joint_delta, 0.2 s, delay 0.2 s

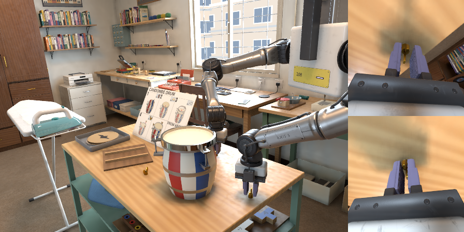R joints 80 24 -115 95 -103 62 -153, 484 -91 28, 0 0 -100, -76 65 0, 10. L joints 76 45 -108 97 76 -64 107, 497 250 28, -1 0 -100, -77 63 1, 19. Torso joints 394. Base. Camera 894 944 536, -20 -94 -29, -97 23 -7

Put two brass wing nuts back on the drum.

R500500500500500500500490 L500500500499500500500481 B500500500
